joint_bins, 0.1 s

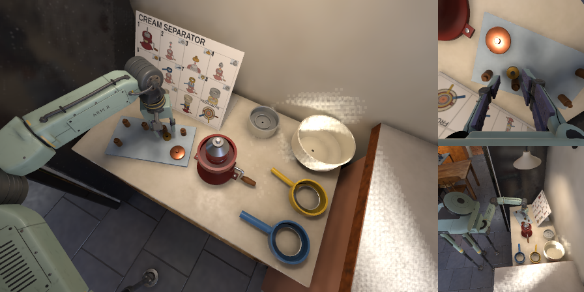R joints -82 109 94 90 -109 -86 -53, 671 321 81, 0 -1 -100, -73 69 0, 42. Torso joints 569. Base. Camera 473 -26 690, 38 23 -90, 58 -81 4

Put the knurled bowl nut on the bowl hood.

128 127 130 128 129 130 121 90 128 128 128 128
